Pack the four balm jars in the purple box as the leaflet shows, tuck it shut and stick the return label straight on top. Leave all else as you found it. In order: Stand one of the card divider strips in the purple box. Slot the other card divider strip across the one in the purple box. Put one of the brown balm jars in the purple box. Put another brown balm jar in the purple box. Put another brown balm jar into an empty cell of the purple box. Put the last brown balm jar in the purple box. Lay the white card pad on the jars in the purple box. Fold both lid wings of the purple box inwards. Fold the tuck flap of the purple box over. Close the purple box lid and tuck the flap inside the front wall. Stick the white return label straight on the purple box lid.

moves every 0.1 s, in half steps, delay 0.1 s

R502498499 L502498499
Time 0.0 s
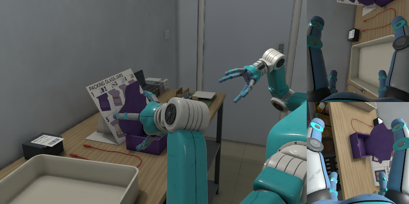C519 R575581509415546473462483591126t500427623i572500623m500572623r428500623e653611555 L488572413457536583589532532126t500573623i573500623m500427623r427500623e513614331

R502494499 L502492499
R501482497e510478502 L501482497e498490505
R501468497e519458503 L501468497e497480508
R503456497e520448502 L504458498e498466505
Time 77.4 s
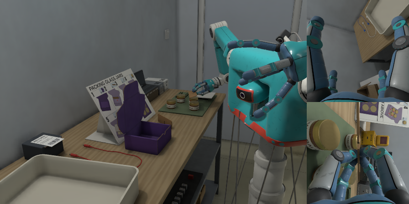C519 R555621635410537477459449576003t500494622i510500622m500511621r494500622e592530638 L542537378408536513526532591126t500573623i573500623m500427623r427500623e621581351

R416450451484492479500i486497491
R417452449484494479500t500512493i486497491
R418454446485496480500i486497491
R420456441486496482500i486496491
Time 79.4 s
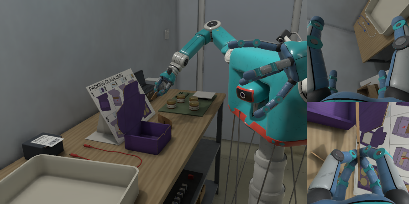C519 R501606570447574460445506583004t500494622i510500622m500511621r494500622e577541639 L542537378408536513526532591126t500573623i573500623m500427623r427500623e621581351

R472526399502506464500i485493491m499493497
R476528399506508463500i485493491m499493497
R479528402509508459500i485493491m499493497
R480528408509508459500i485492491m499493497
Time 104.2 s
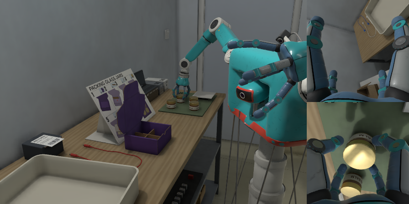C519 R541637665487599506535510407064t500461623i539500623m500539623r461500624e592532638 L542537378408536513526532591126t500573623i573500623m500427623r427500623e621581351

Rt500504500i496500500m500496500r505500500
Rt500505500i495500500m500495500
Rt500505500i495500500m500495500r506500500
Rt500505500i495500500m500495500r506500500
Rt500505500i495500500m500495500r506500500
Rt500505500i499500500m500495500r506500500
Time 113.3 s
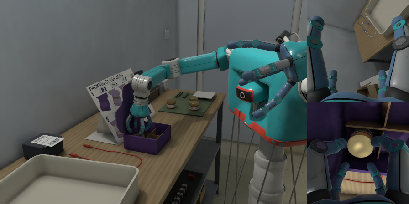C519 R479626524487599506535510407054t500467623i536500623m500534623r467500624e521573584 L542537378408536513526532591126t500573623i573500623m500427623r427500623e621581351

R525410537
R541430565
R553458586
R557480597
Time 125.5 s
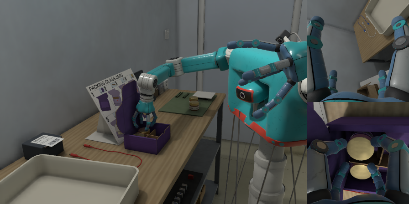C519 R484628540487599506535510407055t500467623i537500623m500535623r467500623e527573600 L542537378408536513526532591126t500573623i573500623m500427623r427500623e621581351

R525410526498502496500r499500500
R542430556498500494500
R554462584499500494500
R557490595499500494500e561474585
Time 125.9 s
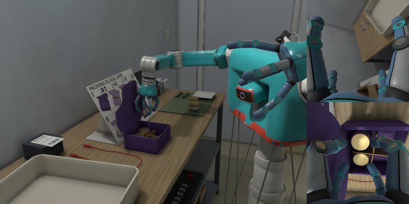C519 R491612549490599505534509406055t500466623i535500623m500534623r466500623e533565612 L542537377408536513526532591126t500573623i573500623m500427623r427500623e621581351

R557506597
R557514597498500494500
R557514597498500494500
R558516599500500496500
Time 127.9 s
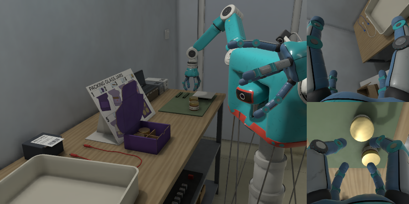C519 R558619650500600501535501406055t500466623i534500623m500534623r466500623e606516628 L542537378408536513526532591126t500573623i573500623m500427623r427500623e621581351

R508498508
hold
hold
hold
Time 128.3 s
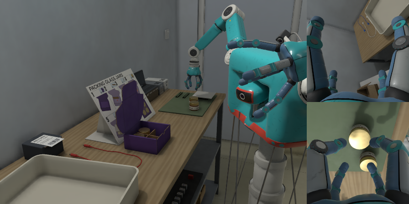C519 R560619652500600501535501406055t500466623i534500623m500534623r466500623e607516628 L542537378408536513526532591126t500573623i573500623m500427623r427500623e621581351

hold
R499498498
hold
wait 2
R502520499t500494500i505500500m500506500r494500500
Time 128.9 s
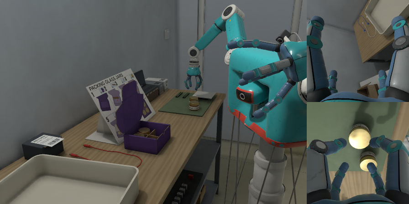C519 R559619652500600501535501406055t500466623i534500623m500534623r466500623e607516628 L542537378408536513526532591126t500573623i573500623m500427623r427500623e621581351

R502544499
R502552499m500505500
R501548502499500498500
R500540500
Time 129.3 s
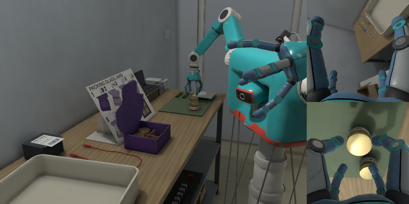C519 R560630652501600500535500406065t500461623i539500623m500539623r461500623e601520632 L542537378408536513526532591126t500573623i573500623m500427623r427500623e621581351

R500532500
R503526501
R502524499
R500514500
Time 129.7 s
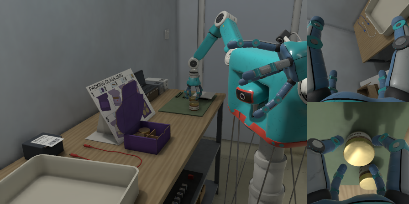C519 R560636652501600500535500406066t500461623i539500623m500540623r460500623e598524634 L542537378408536513526532591126t500573623i573500623m500427623r427500623e621581351

hold
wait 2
Rt500505500i495500500m500495500r505500500
hold
Rt500505500i495500500m500495500r505500500
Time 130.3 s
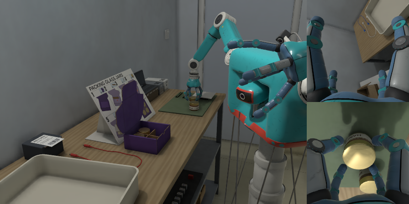C519 R560637652501600500535500406062t500463623i537500623m500538623r462500623e598524635 L542537378408536513526532591126t500573623i573500623m500427623r427500623e621581351

Rt500505500i495500500m500495500r505500500
Rt500505500i495500500m500495500r505500500
Rt500505500i499500500m500495500r505500500
Rt500501500i501500500m500499500r505500500
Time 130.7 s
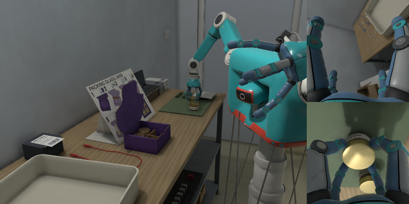C519 R560637652501600500535500406052t500468623i534500623m500533624r469500624e598524635 L542537378408536513526532591126t500573623i573500623m500427623r427500623e621581351

Rt500502499i496500499m500496499r503500499
Rt500507498i488500497m500490497r509500497
Rt500511497i482500495m500483495r515500495
Rt500513496i481500494m500481494r517500494
Rt500512496i482500494m500482494
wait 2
R502478499499498503500
R497454499
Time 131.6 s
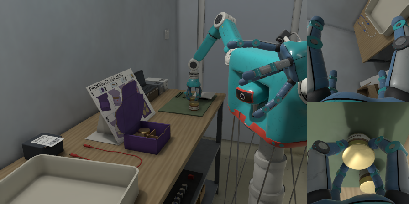C519 R560637652501600500535500406049t500470623i532500623m500532623r470500623e599523634 L542537378408536513526532591126t500573623i573500623m500427623r427500623e621581351

R485440496499500498500
R470436487498500494500
R455434467497500493500
R445436443497502493500
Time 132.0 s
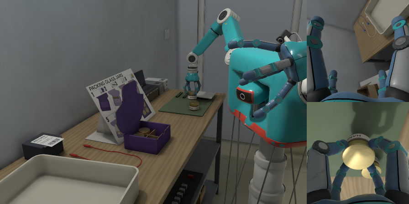C519 R555624649502600499535498406049t500470623i532500623m500532623r470500623e602519631 L542537378408536513526533591126t500573623i573500623m500427623r427500623e621581351

R443446424497500493500
R447458412495500493500
R451470406496500495500
R452478403496500495500
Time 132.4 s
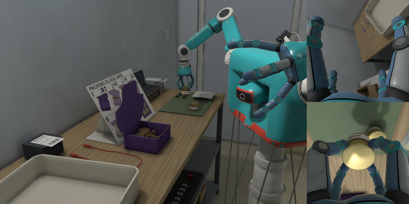C519 R543614632508600497535494406049t500470623i532500623m500532623r470500623e598520632 L542537378408536513526532591126t500573623i573500623m500427623r427500623e621581351

R453482401496500495500
R454486400498500496500
R458488398498500496500
R460490397
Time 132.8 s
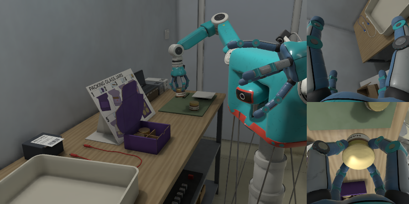C519 R533611611511599496535492407049t500470623i532500623m500532623r470500623e587531637 L542537378408536513526532591126t500573623i573500623m500427623r427500623e621581351

R460494397
R460496397e412576503
R460496397e403574487
R461498395e399570472
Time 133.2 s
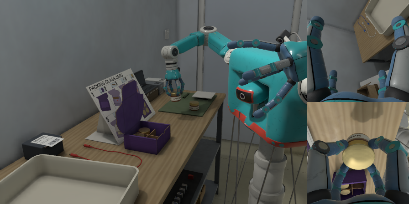C519 R523610588511599495535492407049t500470623i532500623m500532623r470500623e568547638 L542537378408536513526532591126t500573623i573500623m500427623r427500623e621581351

R462502397
R462500397
R462502397499500503500
R462502397500500504500
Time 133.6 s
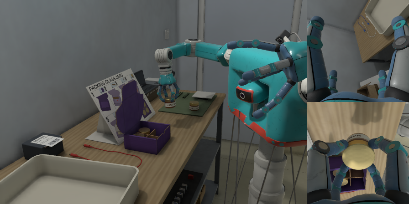C519 R514611565511599496535492407049t500470623i532500623m500532623r470500623e546560626 L542537378408536513526532591126t500573623i573500623m500427623r427500623e621581351

R462504397502500506500
R463506398502500506500
R461508399502500506500
R459508400501500508500
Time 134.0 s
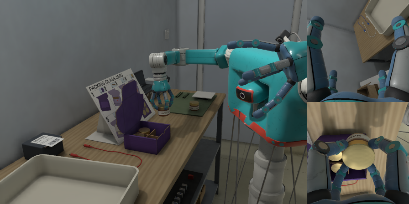C519 R505613543507600497535495407049t500470623i532500623m500532623r470500623e530567607 L542537378408536513526532591126t500573623i573500623m500427623r427500623e621581351

R459508405501500508500
R459510411501500508500
R465510430503500507500
R474506450502500506500
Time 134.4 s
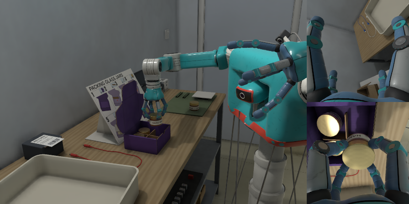C519 R496616522502600499535498407049t500470623i532500623m500532623r470500623e521569588 L542537378408536513526532591126t500573623i573500623m500427623r427500623e621581351

R487502475
R497498493499500503500
R503496501m501482494
Rm501482494
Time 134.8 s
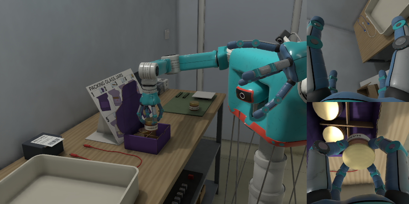C519 R493617517500600500535500407049t500470623i532500623m500532623r470500623e520569584 L542537378408536513526532591126t500573623i573500623m500427623r427500623e621581351

R502500499m501483494
R503518492m501483494
R507538486500498500500m501483494
R507544491m501483494
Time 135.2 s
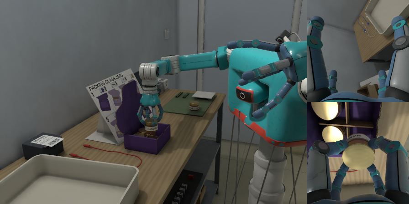C519 R493620516499600500536500407049t500470623i532500623m500532623r470500623e520572583 L542537378408536513526532591126t500573623i573500623m500427623r427500623e621581351

R503544497m502483494
R501542502m502483494
R500540509m502483494
R497534512m502483494
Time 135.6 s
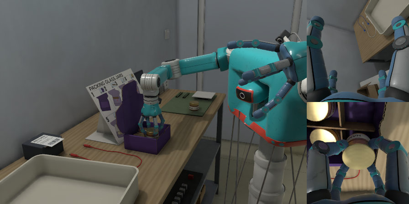C519 R494630516500600500536500407048t500470623i532500623m500532623r470500623e521577583 L542537378408536513526532591126t500573623i573500623m500427623r427500623e621581351

R497530514m502483494
R498524510m502483494
R499518507m502483494
R502510504m502483494
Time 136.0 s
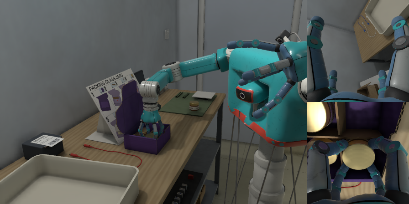C519 R493637518500600500536500407048t500470623i532500623m500532623r470500623e522580584 L542537378408536513526532591126t500573623i573500623m500427623r427500623e621581351

Rm502483494
Rm502483494
Rm502483494
Rm502483494
Rm502483494
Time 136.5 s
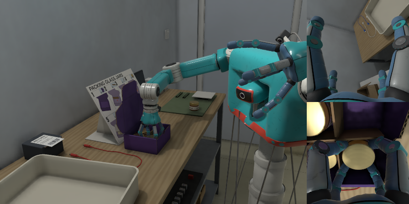C519 R493638518500600500536500407048t500470623i532500623m500532623r470500623e523580585 L542537378408536513526532591126t500573623i573500623m500427623r427500623e621581351

R500494500m502483494
Rm502483494
Rm502483494
Rm502483494
Rm502483494
Rm502483494
Rt500506498i491500498m501491498r508500498
Rt500501500i499500500m500499500r501500500
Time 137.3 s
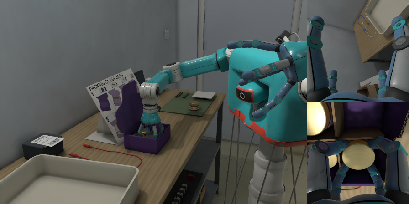C519 R493638518500600500536500407049t500470623i532500623m500532623r470500623e522580584 L542537378408536513526532591126t500573623i573500623m500427623r427500623e621581351

Rt500498500i501500500m500501500r499500500
Rt500497500i502500500m500502500r498500500
hold
Rt500499500
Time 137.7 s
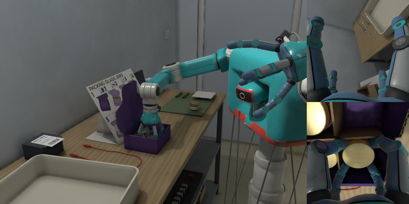C519 R493638518500600500536500407054t500467623i534500623m500534623r468500623e522580584 L542537378408536513526532591126t500573623i573500623m500427623r427500623e621581351

R503498501r498500500
hold
Rt500499500
hold
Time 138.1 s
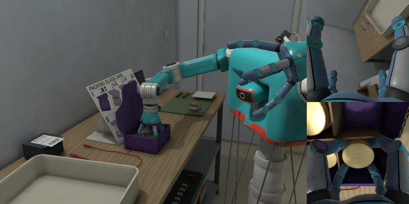C519 R493638518500600500536500407055t500466623i534500623m500534623r466500623e523580585 L542537378408536513526532591126t500573623i573500623m500427623r427500623e621581351

hold
hold
R500474500502500499500
R500450500e493472499
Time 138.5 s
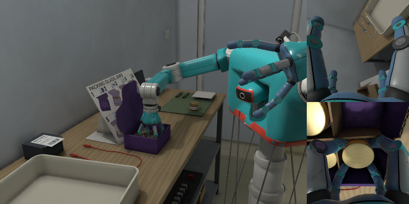C519 R493636519500600500536500407055t500466623i534500623m500534623r466500623e522579584 L542537378408536513526532591126t500573623i573500623m500427623r427500623e621581351

R500438500e492464501
R503432501499498498500e493464503
R509418511
R515410529
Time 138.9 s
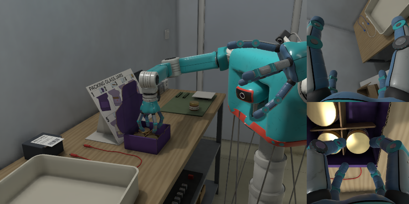C519 R493621519501600500537500407055t500466623i534500623m500534623r466500623e521571586 L541537377408536513526532591126t500573623i573500623m500427623r427500623e621581351

R525428557
R533454586501500497500
R537478602
R539492605
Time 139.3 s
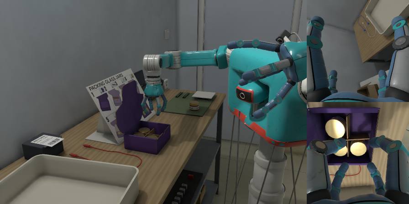C519 R500610536501600501537500407055t500466623i534500623m500534623r466500623e527565602 L542537378408536513526532591126t500573623i573500623m500427623r427500623e621581351

R538502603
R538506603
R540510603502500499500
R542512602
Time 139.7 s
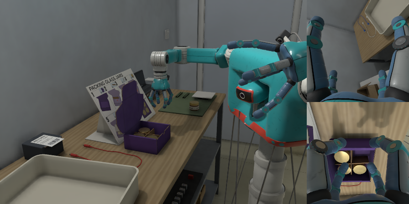C519 R508612559502600501537500407055t500466623i534500623m500534623r466500623e542562622 L542537378408536513526532591126t500573623i573500623m500427623r427500623e621581351

R542512602e589462570
R544512601e593446560
R547514599e598440549
R550514600e602438539
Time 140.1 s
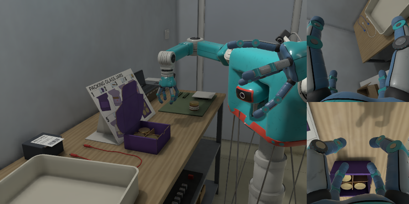C519 R518615581502600501537500407055t500466623i534500623m500534623r466500623e563551636 L542537378408536513526532591126t500573623i573500623m500427623r427500623e621581351

R551512598
R555512596
R560510594
R562508593501500502500
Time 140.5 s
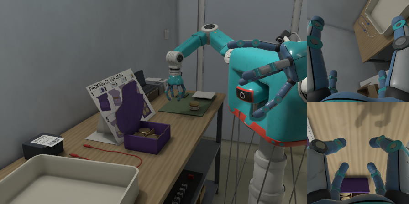C519 R531618602502600501537500407055t500466623i534500623m500534623r466500623e584534638 L542537378408536513526532591126t500573623i573500623m500427623r427500623e621581351

R567506589
R571504585501500502500
R575502579e563444469
R576498570
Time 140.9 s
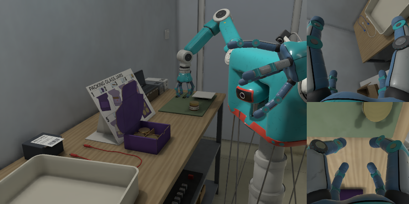C519 R546620621501600501537500407055t500466623i534500623m500534623r466500623e599518631 L542537378408536513526532591126t500573623i573500623m500427623r427500623e621581351

R564494553499500503500
R548494536
R527496517
hold
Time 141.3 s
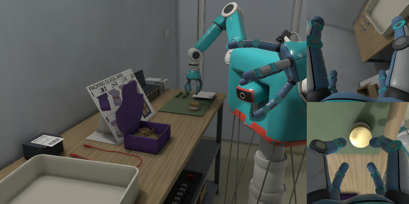C519 R557619629500600500537500407055t500466623i534500623m500534623r466500623e606513627 L542537378408536513526532591126t500573623i573500623m500427623r427500623e621581351

hold
hold
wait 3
R500500500
hold
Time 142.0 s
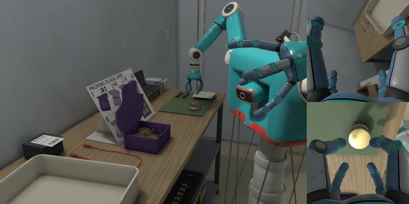C519 R557619629500600500537500407055t500466623i534500623m500534623r466500623e606513627 L542537378408536513526532591126t500573623i573500623m500427623r427500623e621581351

hold
hold
R502520499t500495500i505500500m500505500r495500500
R502542499
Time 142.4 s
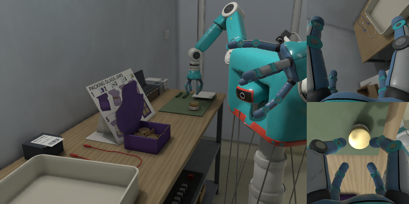C519 R557621629500600500537500407057t500465623i535500623m500535623r465500623e605514628 L542537377408536513526532591126t500573623i573500623m500427623r427500623e621581351

R503550501m500505500r495500500
R503548501t500498500
R502540499
R500530500
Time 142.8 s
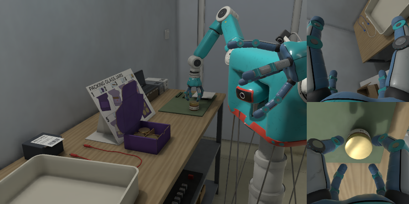C519 R557632629500600500537500407066t500461623i539500623m500539623r461500623e599519632 L542537378408536513526532591126t500573623i573500623m500427623r427500623e621581351

R500526500i501500500
R500524500
R500514500
hold
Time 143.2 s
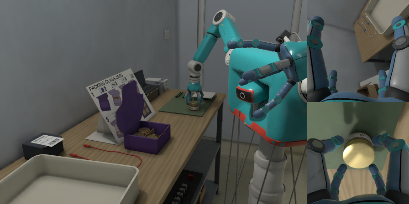C519 R557637629500600500537500407066t500460623i539500623m500540623r460500623e596522634 L542537378408536513526532591126t500573623i573500623m500427623r427500623e621581351

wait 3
Rt500504500i496500500m500496500r504500500
Rt500505500i495500500m500495500r505500500
Rt500505500i495500500m500495500r505500500
Rt500505500i495500500m500495500r505500500
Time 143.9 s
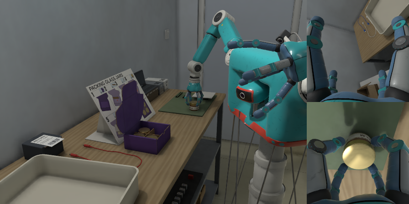C519 R557637629500600500537500407058t500465623i536500623m500536623r464500623e596522634 L542537378408536513526532591126t500573623i573500623m500427623r427500623e621581351

Rt500505500i495500500m500494500r505500500
Rt500505500i494500500m500494500r505500500
Rt500505500i500500499m500499500r505500500
Rt500500499r503500500
Rt500505499i492500498m500491498r507500498
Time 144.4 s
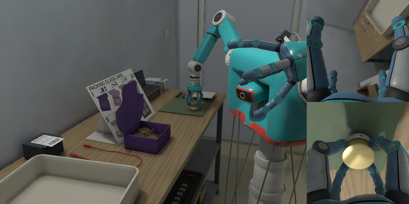C519 R557637629500600500537500407052t500468623i534500623m500533624r469500624e596522634 L542537378408536513526532591126t500573623i573500623m500427623r427500623e621581351

Rt500509497i484500496m500484495r512500496
Rt500513496i479500494m500480493r517500494
Ri481500494
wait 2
R500476500
R497454497499500498500
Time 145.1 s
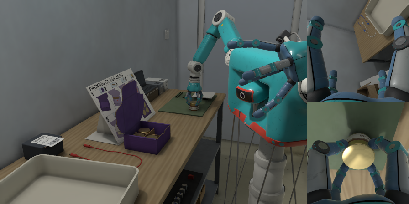C519 R557635629500600500537500407048t500470623i532500623m500531623r470500623e596521633 L542537378408536513526532591126t500573623i573500623m500427623r427500623e621581351

R484440483496500495500
R470438467491500495500
R454446444489500494500
R442456421488500492500
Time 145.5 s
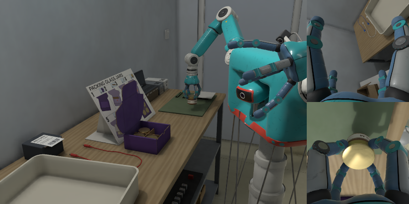C519 R551623622504600495537494407048t500470623i532500623m500531623r470500623e599518632 L542537378408536513526533591126t500573623i573500623m500427623r427500623e621581351

R439466409488500492500
R439474404491500493500
R443480403493500494500
R443482403494500496500
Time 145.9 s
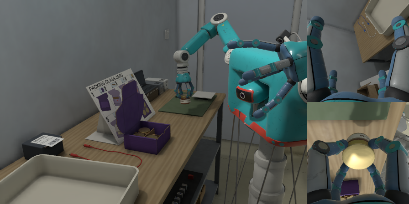C519 R537618601509599488536486408048t500470623i532500623m500531623r470500623e588530637 L542537378408536513526532591126t500573623i573500623m500427623r427500623e621581351

R442486401
R442490401
R444492400
R446492399e396578471
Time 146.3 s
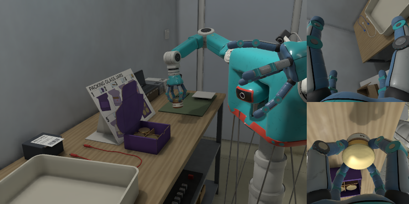C519 R525616579510599487536485408048t500470623i532500623m500531623r470500623e568549638 L542537378408536513526532591126t500573623i573500623m500427623r427500623e621581351

R446494399502500504500e392566451
R446498399504500505500e395554439
R447500399506500504500
R449500398509500505500
